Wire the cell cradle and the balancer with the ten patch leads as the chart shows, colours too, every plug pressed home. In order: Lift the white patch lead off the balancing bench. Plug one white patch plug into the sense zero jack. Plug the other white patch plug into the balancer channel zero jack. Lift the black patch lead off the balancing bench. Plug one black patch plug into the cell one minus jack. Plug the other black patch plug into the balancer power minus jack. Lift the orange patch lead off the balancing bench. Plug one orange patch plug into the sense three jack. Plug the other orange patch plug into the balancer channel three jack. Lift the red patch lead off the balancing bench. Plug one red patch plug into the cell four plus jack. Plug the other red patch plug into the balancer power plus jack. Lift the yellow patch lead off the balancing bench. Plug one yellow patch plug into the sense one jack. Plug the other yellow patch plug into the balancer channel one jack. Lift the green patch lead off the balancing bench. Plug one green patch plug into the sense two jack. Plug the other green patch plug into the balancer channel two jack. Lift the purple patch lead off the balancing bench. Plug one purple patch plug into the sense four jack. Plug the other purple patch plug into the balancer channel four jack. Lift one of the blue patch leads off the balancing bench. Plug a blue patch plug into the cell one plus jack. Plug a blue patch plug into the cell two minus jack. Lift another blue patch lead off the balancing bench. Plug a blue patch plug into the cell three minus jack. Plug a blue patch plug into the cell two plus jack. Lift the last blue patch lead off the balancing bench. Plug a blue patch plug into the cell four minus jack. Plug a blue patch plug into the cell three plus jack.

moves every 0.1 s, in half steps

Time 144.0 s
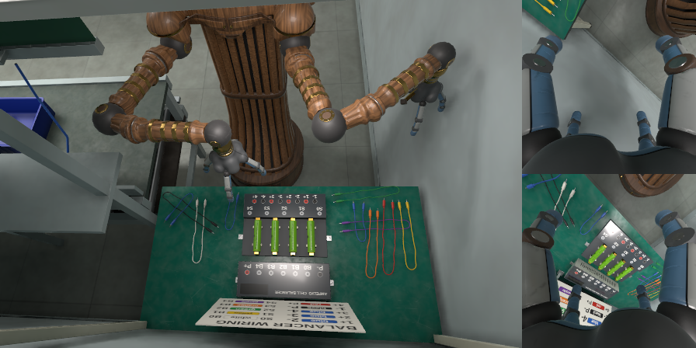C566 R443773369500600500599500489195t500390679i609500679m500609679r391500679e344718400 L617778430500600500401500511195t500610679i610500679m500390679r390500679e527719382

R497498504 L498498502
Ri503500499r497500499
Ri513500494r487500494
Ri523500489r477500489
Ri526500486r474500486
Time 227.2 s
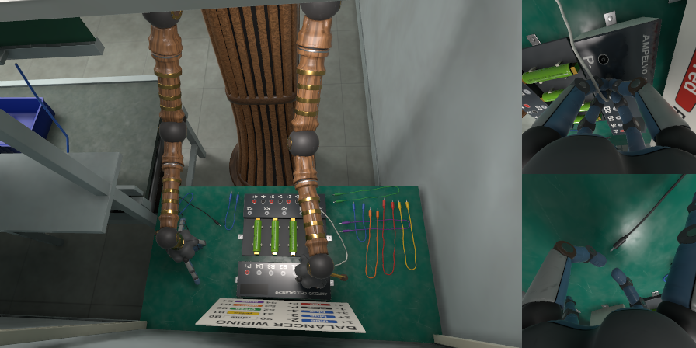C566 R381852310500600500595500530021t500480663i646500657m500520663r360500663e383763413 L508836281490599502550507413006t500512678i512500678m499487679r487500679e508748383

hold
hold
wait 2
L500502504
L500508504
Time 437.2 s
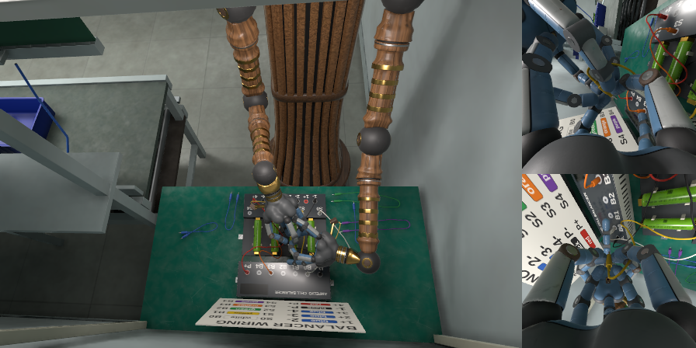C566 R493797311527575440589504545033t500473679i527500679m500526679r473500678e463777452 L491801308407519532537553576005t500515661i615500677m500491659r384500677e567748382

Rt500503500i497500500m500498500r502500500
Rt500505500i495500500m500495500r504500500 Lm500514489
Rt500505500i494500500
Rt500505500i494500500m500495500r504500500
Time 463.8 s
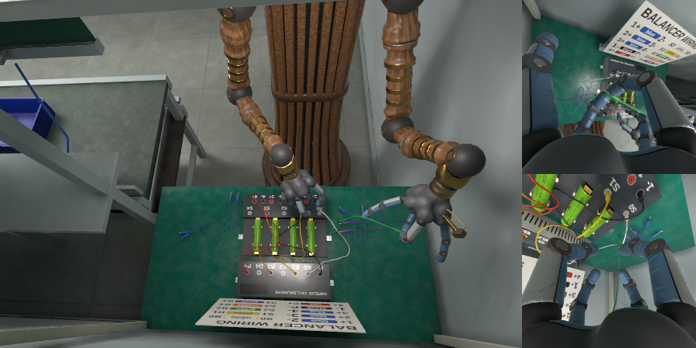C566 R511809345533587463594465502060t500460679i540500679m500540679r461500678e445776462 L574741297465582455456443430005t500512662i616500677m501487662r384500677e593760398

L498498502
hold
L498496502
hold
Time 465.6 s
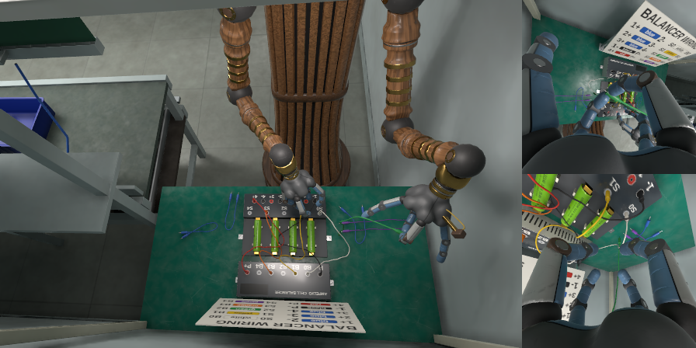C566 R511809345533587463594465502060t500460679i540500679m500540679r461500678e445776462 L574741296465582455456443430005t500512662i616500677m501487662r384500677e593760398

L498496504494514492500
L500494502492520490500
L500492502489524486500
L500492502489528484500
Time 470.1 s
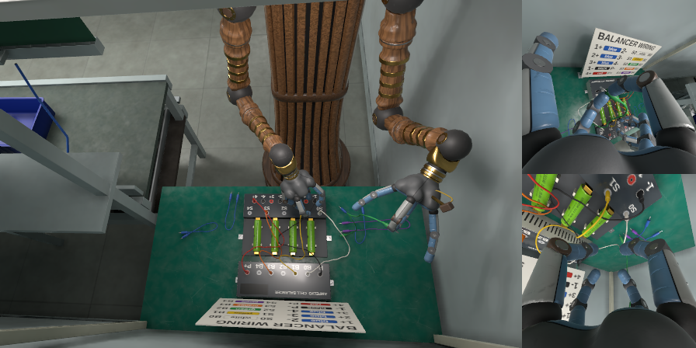C566 R511809345533587463594465502060t500460679i540500679m500540679r461500678e445776462 L564734299445551433457415471004t500511662i616500677m502488662r384500677e590771420

L490504508481496531500
L490504506481496531500
L488506507481494533500
L488504509481494533500
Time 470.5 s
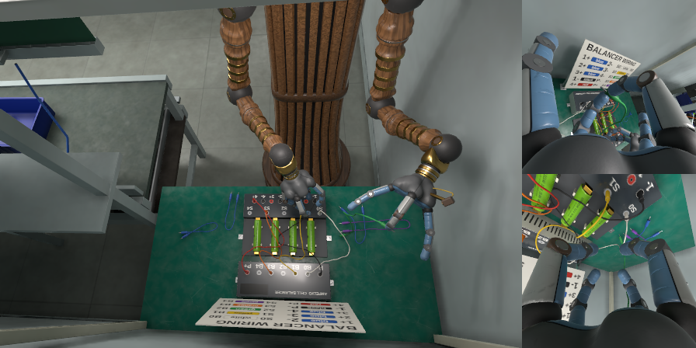C566 R511809345533587463594465502060t500460679i540500679m500540679r461500678e446776462 L561734300439527426480404481004t500511662i616500677m502488662r384500677e586775435

L490504508483496531500
L490506506483496529500
L492504504485494525500
L494502504489496519500
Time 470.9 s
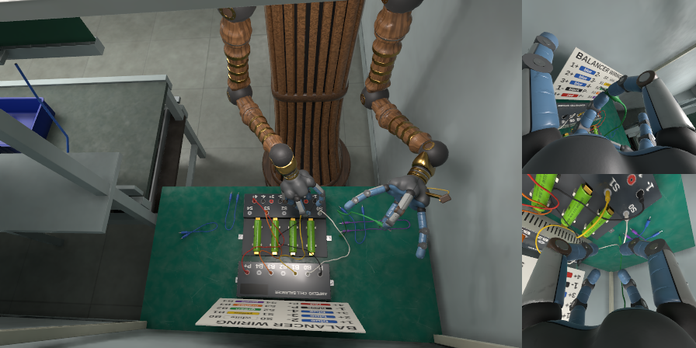C566 R511809345533587463594465502060t500460679i540500679m500540679r461500678e446776462 L560735301438505422502400492004t500511662i616500677m502488662r384500677e583777447

L496500504494498510500
hold
hold
hold
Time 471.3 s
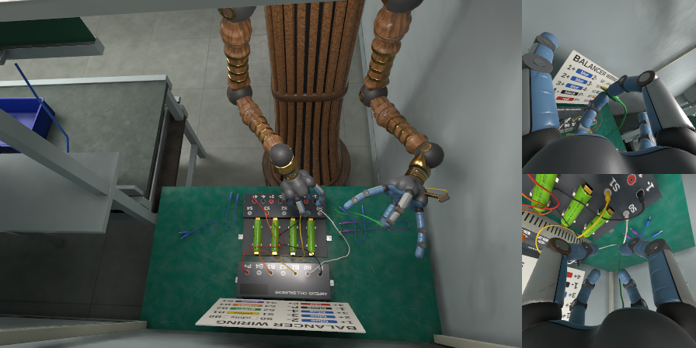C566 R511809345533587463594465502060t500460679i540500679m500540679r461500678e446776462 L559735301439501421507400494004t500511662i616500677m502488662r384500677e583777450

hold
hold
hold
hold
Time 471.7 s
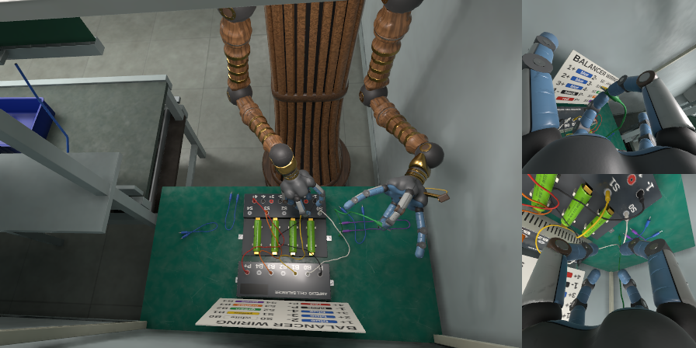C566 R511809345533587463594465502060t500460679i540500679m500540679r461500678e446776462 L559735301439501421506400494004t500511662i616500677m502488662r384500677e583777450

hold
hold
hold
hold
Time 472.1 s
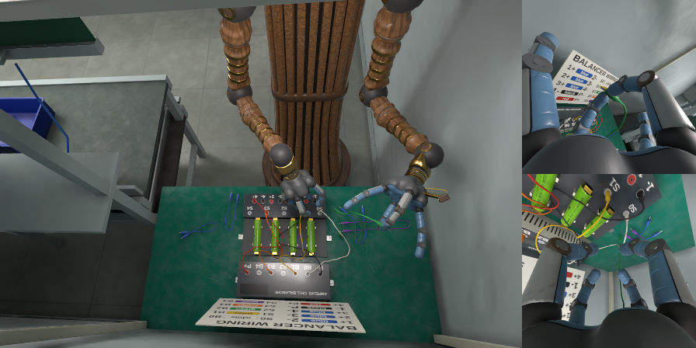C566 R511809345533587463594465502060t500460679i540500679m500540679r461500678e446776462 L559735301439501421506400494004t500511662i616500677m502488662r384500677e583777450

hold
hold
hold
hold
L495490524
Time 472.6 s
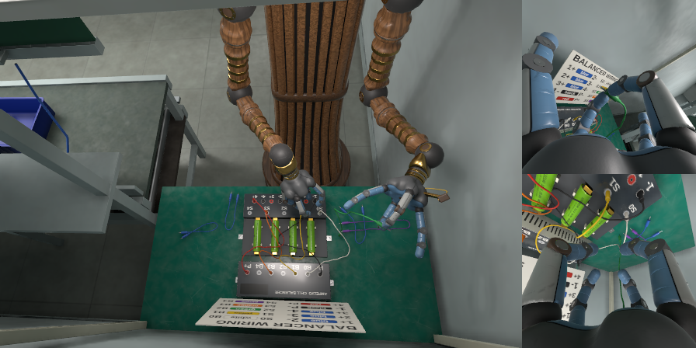C566 R511809345533587463594465502060t500460679i540500679m500540679r461500678e446776462 L559735301439501421506400494004t500511662i616500677m502488662r384500677e583777450

L494482548
R500498504 L493476564
R504500504 L493472568
R520506497 L494470550
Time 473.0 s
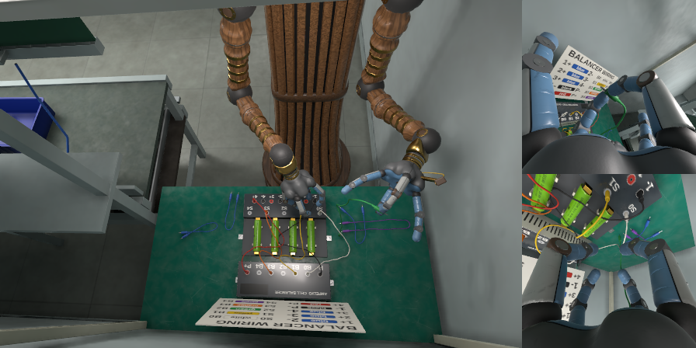C566 R511809345533587463594465502060t500460679i540500679m500540679r461500678e446776462 L558730313439501421506400494004t500511662i616500677m502488662r384500677e581777460

R540514492 L497468526
R561522485 L500466510
R573526483 L502464502
R565522487 L500458502m496518486
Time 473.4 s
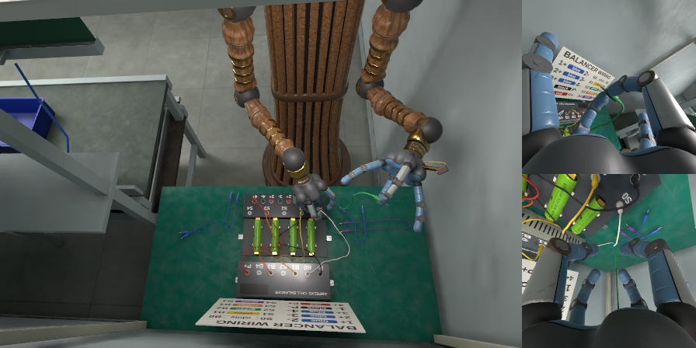C566 R524814341533587463594465502060t500460679i540500679m500540679r461500678e455777458 L558723317439501421506400494004t500511662i616500677m502488662r384500677e581777459

R550516492 L498448504
R526506499 L498426504
L498412504
L496406504
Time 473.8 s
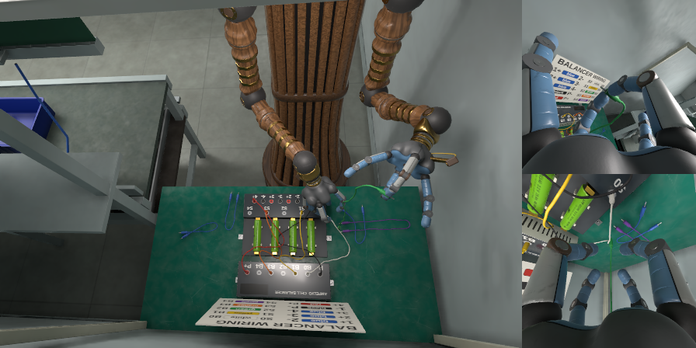C566 R531816340533587463594465502060t500460679i540500679m500540679r461500678e460777456 L558708317439501421507400494004t500512662i616500677m501488662r384500677e584777448

L496408502
L498422502
L500440504
L500466504
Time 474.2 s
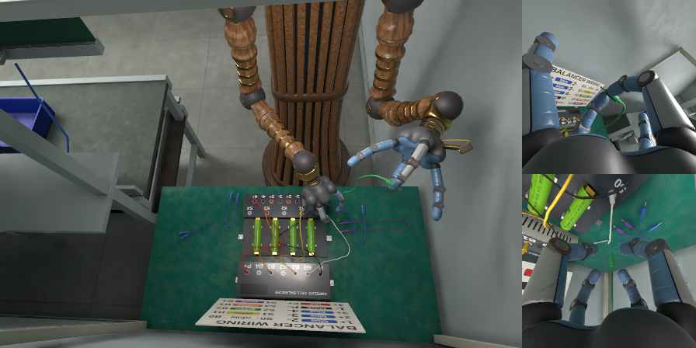C566 R531816340533587463594465502060t500460679i540500679m500540679r461500678e459777456 L558691317439501421506400494004t500512662i616500677m501488662r384500677e587774432

hold
hold
hold
hold
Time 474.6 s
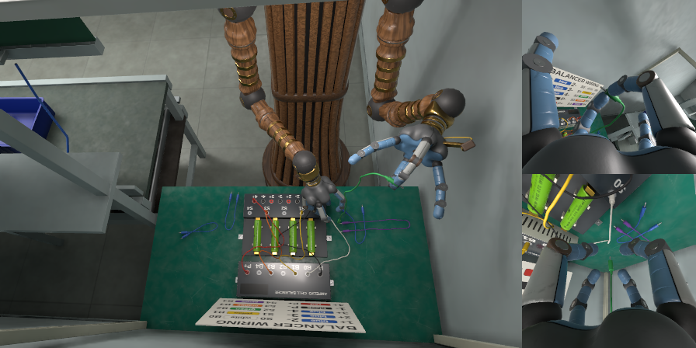C566 R531816340533587463594465502060t500460679i540500679m500540679r461500678e459777456 L558689317439501421506400494004t500512662i616500677m501488662r384500677e587774431

hold
hold
hold
hold
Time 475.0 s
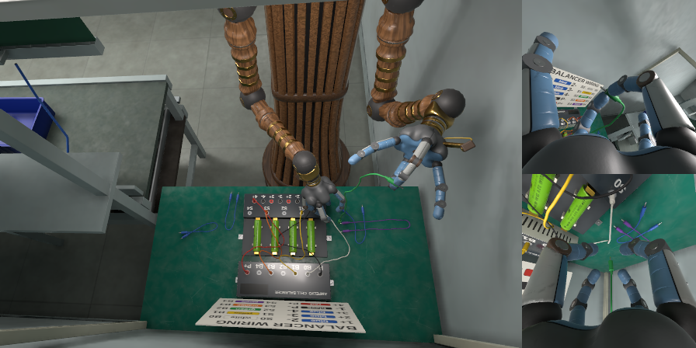C566 R531816340533587463594465502060t500460679i540500679m500540679r461500678e459777456 L558690317439501421506400494004t500512662i616500677m501488662r384500677e587774431

hold
hold
hold
hold
hold
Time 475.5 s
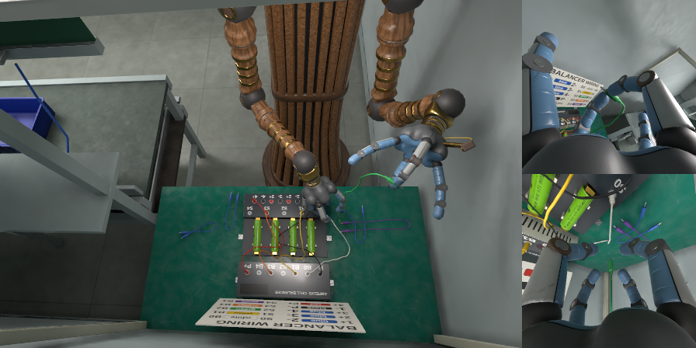C566 R531816340533587463594465502060t500460679i540500679m500540679r461500678e459777456 L558690317439501421506400494004t500512662i616500677m501488662r384500677e587774431

hold
hold
hold
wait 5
R502504502494500498500t500503500i497500500m500496500r503500500
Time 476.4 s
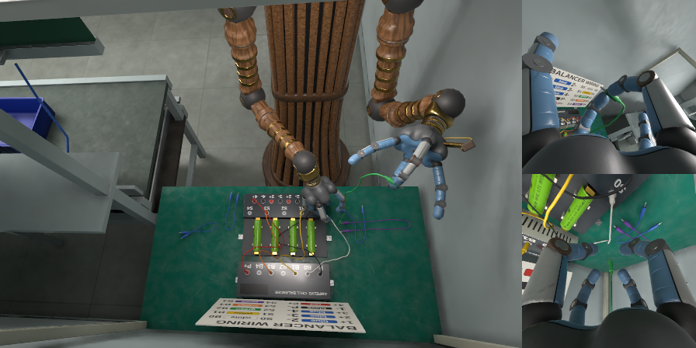C566 R531816340533587463594465502060t500460679i540500679m500540679r461500678e459777456 L558689317439501421506400494004t500512662i616500677m501488662r384500677e587774431

R506510502488500495500t500502499i497500499m500496498r502500499
R510514500482498493500t500506498i492500497m500491496r508500497
R514514495480498493500t500503500i497500500m500497500r503500500
R521510485486500495500t500501500i498500500m500498500r502500500
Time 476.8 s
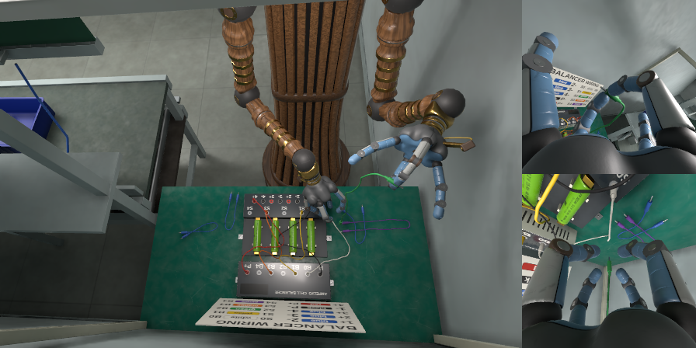C566 R534819339537581453592462507049t500465677i534500677m500533677r466500677e453777459 L558689317439501421506400494004t500512662i616500677m501488662r384500677e587774431

R527504473492500498500t500498501i502500502m500503502r497500502
R529500471t500503501i498500501m500498501r502500501
R527498473t500503501i497500501
R521498477t500504500i496500500m500496500r504500500
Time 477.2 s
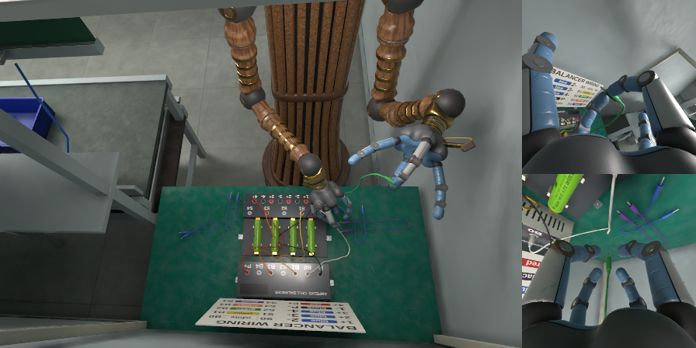C566 R540820332537579451592461508047t500466679i534500679m500533679r466500679e460777456 L558690317439501421506400494004t500512662i616500677m501488662r384500677e587774431

R515498483t500501500i499500500m500499500r501500500
R508496494t500505499i494500498m500494498r506500498
Rt500502500i498500500m500499500r501500500
Rt500502499i496500499m500496499r504500499
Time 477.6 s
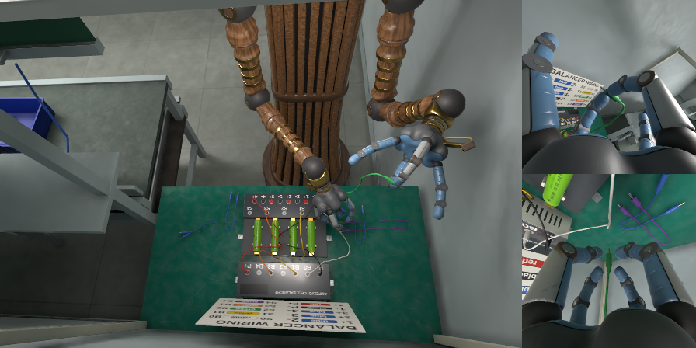C566 R542820330537579451592462508039t500470678i529500678m500529678r470500678e464777454 L558689317439501421507400494004t500512662i616500677m501488662r384500677e587774431

Rt500505498i491500497m500492497r508500497
Rt500504501i497500501m500497501r503500501
Ri498500502m500498502r501500502
Rt500502501i499500502m500500502r500500502
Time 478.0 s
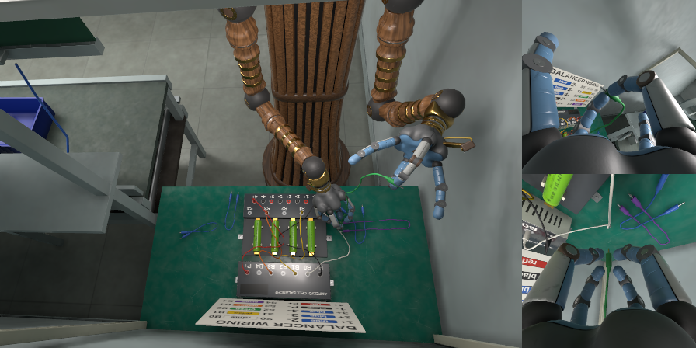C566 R542820330537579451592462508032t500474679i526500679m500526678r474500678e464777454 L558690317439501421506400494004t500512662i616500677m501488662r384500677e587774431

Rt500505500i496500500m500496500r504500500
Rt500505500i494500500m500495500r505500500
Rt500505500i495500500m500495500r505500500
Rt500505500i495500500m500495500r505500500
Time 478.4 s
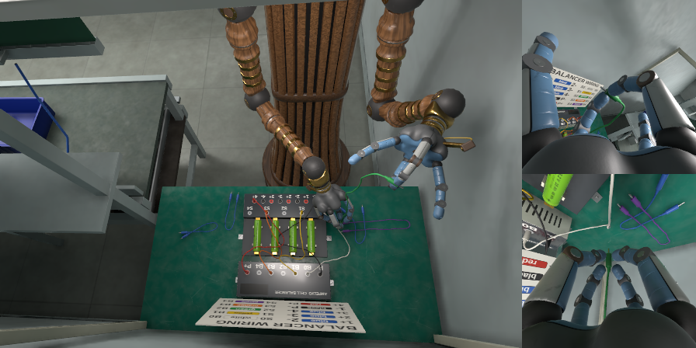C566 R542820330537579451592462508023t500479679i521500679m500521679r478500679e464777454 L558689317439501421506400494004t500512662i616500677m501488662r384500677e587774431

Rt500505500i494500500m500495500r505500500
Rt500505500i494500500m500495500r505500500
Rt500505500i494500500m500495500r505500500
Rt500505500i494500500m500494500r505500500
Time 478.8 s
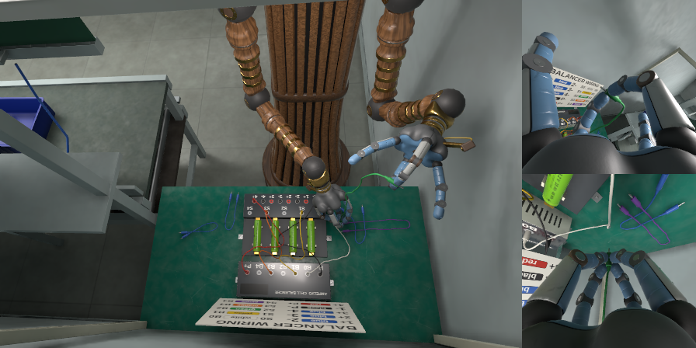C566 R542820330537579451592462508012t500485679i515500680m500516679r483500679e464777454 L558690317439501421506400494004t500512662i616500677m501488662r384500677e587774431

Rt500501499i496500499m500499499r501500499
Rt500505497i492500495m500492495r507500496
Rt500509494i486500491m500486491r514500492
Rt500512493i482500488m500482489r518500489
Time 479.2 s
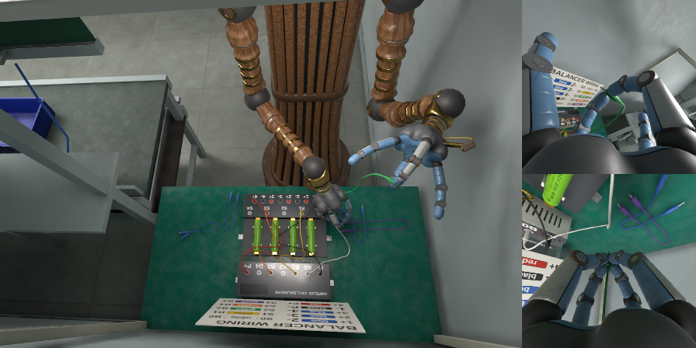C566 R542820330537579451592462508008t500487679i512500679m500514678r485500679e464777454 L558690317439501421506400494004t500512662i616500677m501488662r384500677e587774431

hold
hold
Rr516501491
R498492502t500515491i478500485m499479487r521501487
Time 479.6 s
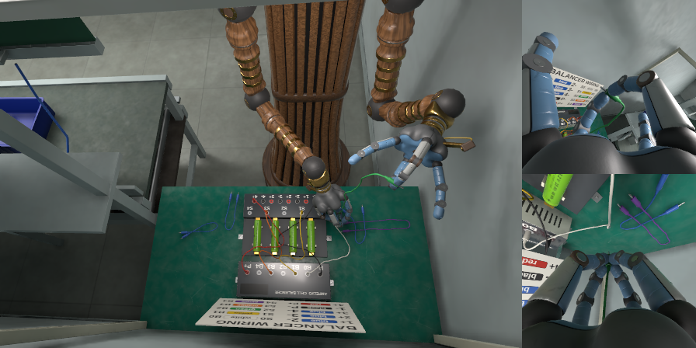C566 R542820330537579451592462508007t500487678i512500679m500514678r486500678e464777454 L558690317439501421506400494004t500512662i616500677m501488662r384500677e587774431

R498482502i477500484m499478486r522501486
R498480502t500515490i476499484
Rm500477485r523500485
hold
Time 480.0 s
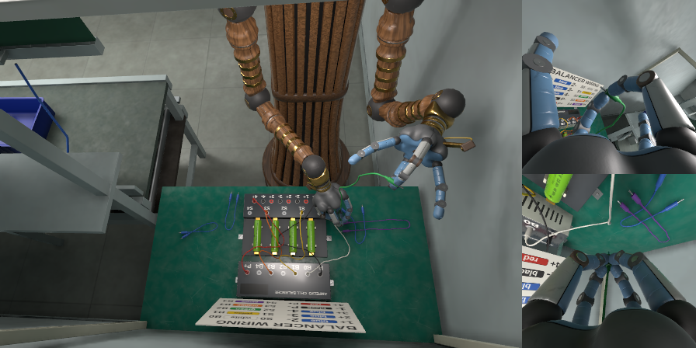C566 R542817330537579451592462508006t500488678i511500678m500514678r486500678e464777454 L558689317439501421507400494004t500512662i616500677m501488662r384500677e587774431

hold
hold
hold
R480496509504506500500 L484516497504504500500
R457496518508514502500m499478486 L467538489508510502500
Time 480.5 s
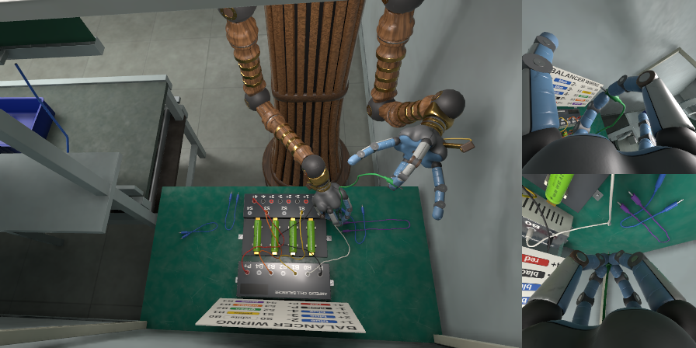C566 R541817330536579451592462506006t500488678i511500678m500513678r486500678e464777455 L557691316438502422506400493004t500512662i616500677m501488662r384500677e587774431

R435496525514520503500 L453556484512514501500
R421494530518524505500 L443570483516518501500
R413494530518528505500 L437578483518520501500
R411496532520528505500 L439580483518520501500
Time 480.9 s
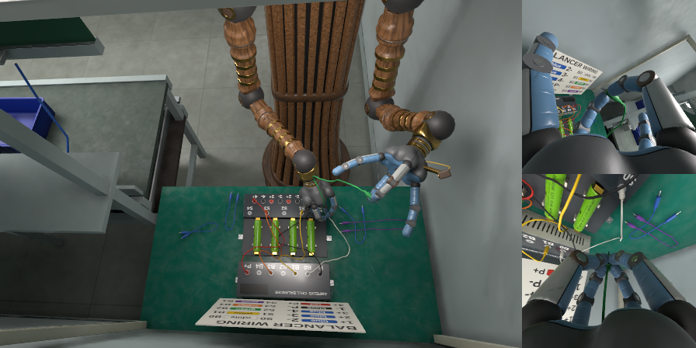C566 R524816337525586455592465485006t500488678i511500678m500513678r486500678e457777458 L545707312428509431506402481004t500512662i616500677m501488662r384500677e585775433

R411494532520528505500 L439580485520522501500
R409494532520528507500e480500503 L441582485522522501500
R411494534522528507500e484500501 L441582487520522501500
R411498534522528505500 L440582491520522501500
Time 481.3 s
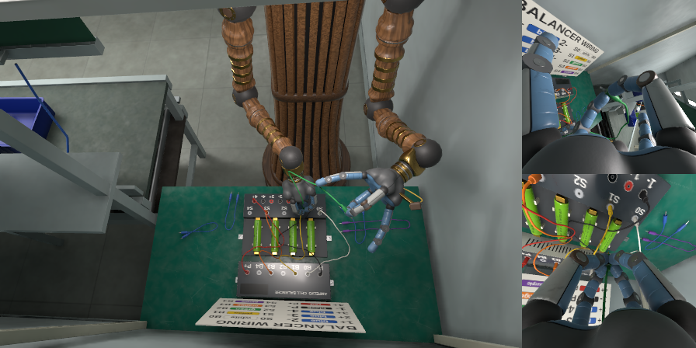C566 R504815344514593465588472460006t500488678i511500678m500513678r486500678e451777460 L531726309417517447503406465004t500512662i616500677m501488662r384500677e584774431

R413510530520528505500 L440582493522522501500
R423526527518524507500 L442582493524524499500
R445546521514518505500 L444582495524526501500
R467564514508510504500 L446582494526526501500
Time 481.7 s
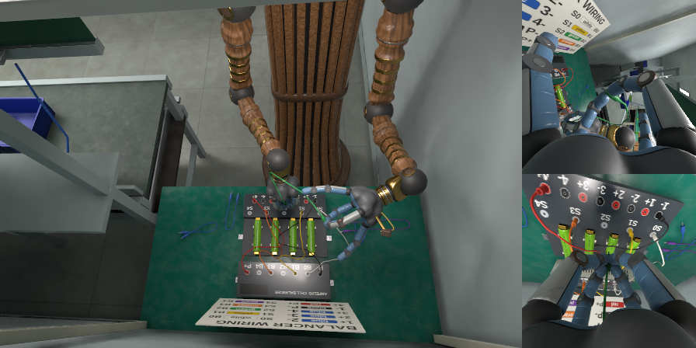C566 R488821350505597476579481442006t500488678i511500678m500513678r486500678e447776462 L517745307409524467496414449004t500512662i616500677m501488662r384500677e583773425

R486572507504504502500m498478486r522501486 L450580496526526501500e506484452
R496572504 L452574498524526501500
R500562504 L458572500524526501500
R500550504 L460568502524526501500
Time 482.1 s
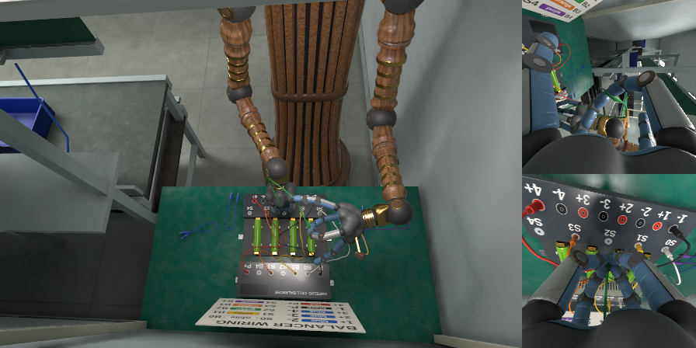C566 R486837351504597478579483440006t500488678i511500678m500513678r486500678e445776464 L506763307404526492485425435004t500512662i616500677m501488662r384500677e584769414

R500526502 L464564500524526499500
R500506502 L466562500524526499500
L472558499524526501500
L478550497522524501500
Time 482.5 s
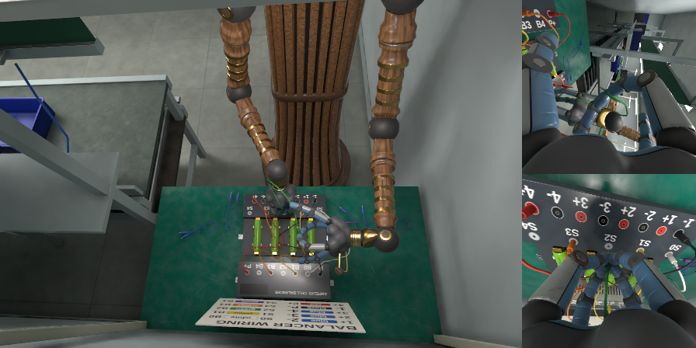C566 R486841351504597477579483441006t500488678i511500678m500513678r486500678e445776464 L498777308404524518471438427004t500512662i616500677m501488662r384500677e582762399

L484538497518520499500
L490526500514514497500
L494512502
L498502504500502498500
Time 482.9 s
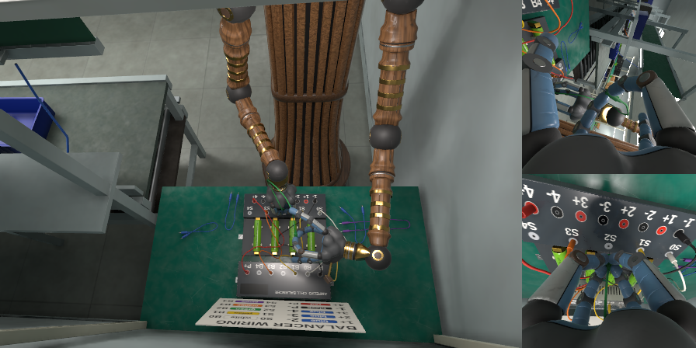C566 R486841351504597477579483441006t500488678i511500678m500513678r486500678e445776464 L496784307407521531463447424004t500512662i616500677m501488662r384500677e579754388

hold
hold
hold
hold
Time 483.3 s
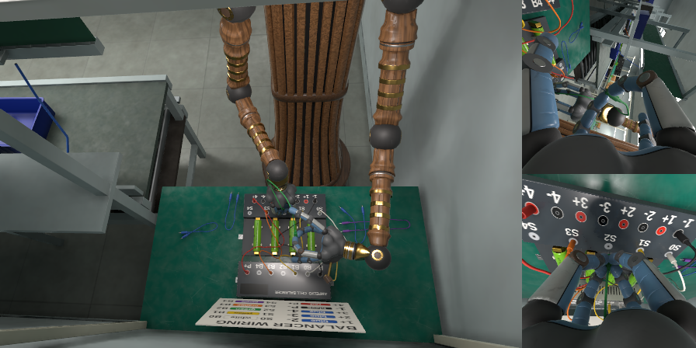C566 R486841351504597477579483441006t500488678i511500678m500513678r486500678e445776464 L495784308407521531462446424004t500512662i616500677m501488662r384500677e579754388

L502498500
L504498502
hold
hold
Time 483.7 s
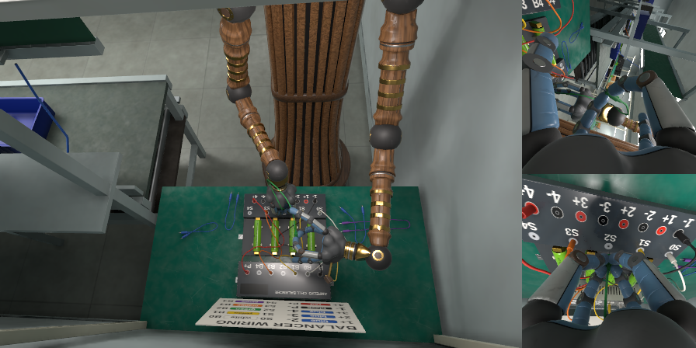C566 R486841351504597477579483441006t500488678i511500678m500513678r486500678e445776464 L496784307407522531462446424004t500512662i616500677m501488662r384500677e579754388

Rt500515491i476498484r523502486
hold
R500504502 Lt500488490m498518486
R500512502
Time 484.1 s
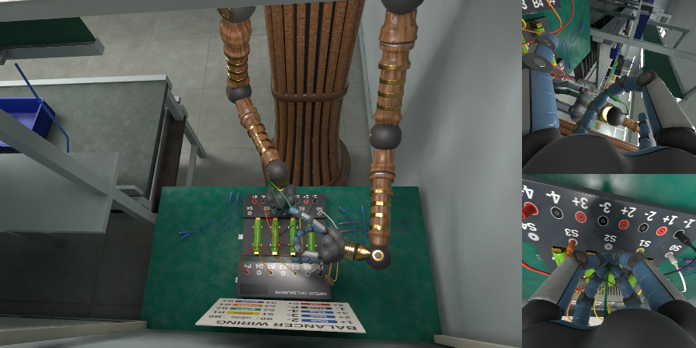C566 R486842351504597477579483441006t500488678i511500678m500513678r486500678e445776464 L496784307407522531462446424004t500512662i616500677m501488662r384500677e579754388

R500518502500500502500
R500516502
R502512502
R502510502
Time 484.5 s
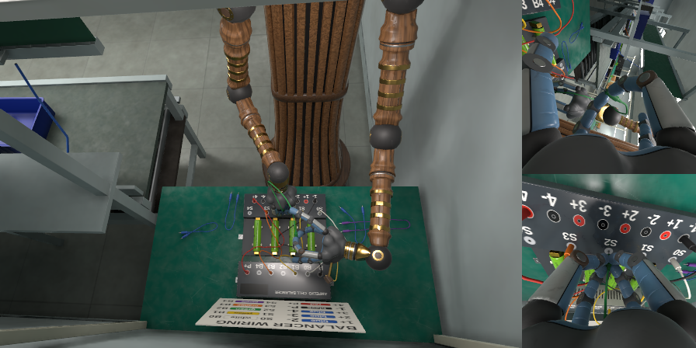C566 R486846351503597478579484441006t500488678i511500678m500513678r486500678e445776464 L496784307407522531462446424004t500511662i616500677m501488662r384500677e579754388

R500508502
R500506502
R500504502
hold
hold
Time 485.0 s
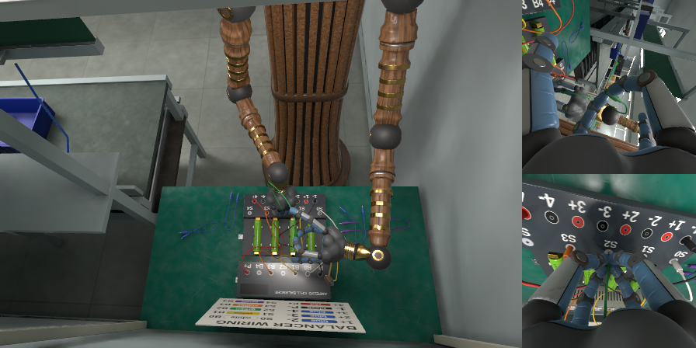C566 R486847351503597477579484441006t500488678i511500678m500513678r486500678e445776464 L496784307407522531462446424004t500511662i616500677m501488662r384500677e579754388

R500506502t500518488i472498480m498475483r527501482e498500494
R500512502t500520487i469498477m498472481r529501479
R500514502r530501479
R500514502t500520487m498471480
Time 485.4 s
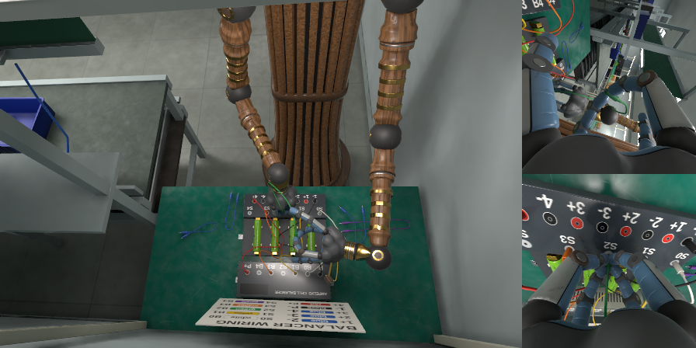C566 R486848351503597477579484441006t500488677i511500678m500513678r486500678e445776464 L496784307407522531462446424004t500511662i616500677m501488662r384500677e579754388

R500516502i469498477
R498518502 L500498502
hold
Ri469500478m500470479r530500479
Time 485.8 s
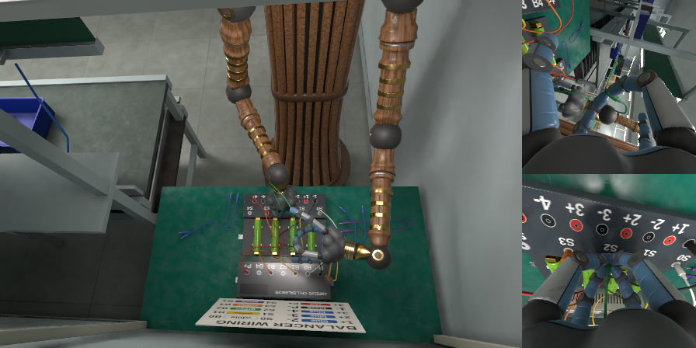C566 R486849351503597477579483441005t500488677i511500678m500513678r486500678e445776464 L496784307407522531462446424004t500511662i616500677m501488662r384500677e579754388

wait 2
Rt500518488i472499480m500472481r528500481
Rt500508495i487500492m500487493r513500493
Rt500499500i500500501m500500501r500500501
Rt500499500i501500500m500501500r499500500
Rt500498500i502500500m500502500r499500500
Rt500498500i502500499r499500499
